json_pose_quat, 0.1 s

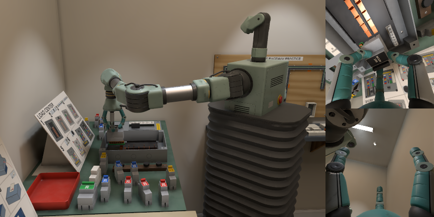R 206 -203 345, -1 15 99, 90 -43 7, 142, tips 0 -82 147, 71 41 147, -71 41 147. L 530 419 131, -1 0 -100, -71 71 0, 40, tips 0 27 145, 25 -14 145, -24 -14 145. Base. Camera -471 1224 604, 62 -73 -29, -76 -65 1
{"right": {"position": [0.206, -0.203, 0.345], "rotation": [0.529, -0.038, -0.067, -0.845], "gripper": 0.142, "thumb": [0.000, -0.082, 0.147], "index": [0.071, 0.041, 0.147], "middle": [-0.071, 0.041, 0.147]}, "left": {"position": [0.530, 0.419, 0.131], "rotation": [0.004, 0.382, -0.924, 0.000], "gripper": 0.040, "thumb": [0.000, 0.027, 0.145], "index": [0.025, -0.014, 0.145], "middle": [-0.024, -0.014, 0.145]}, "base": [0.000, 0.000, 0.000]}

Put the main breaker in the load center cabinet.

{"right": {"position": [0.205, -0.202, 0.345]}, "left": {"position": [0.531, 0.420, 0.102], "rotation": [0.000, 0.382, -0.924, 0.002], "gripper": 0.025, "thumb": [0.000, 0.001, 0.131], "index": [-0.010, 0.004, 0.123], "middle": [0.011, 0.004, 0.122]}}
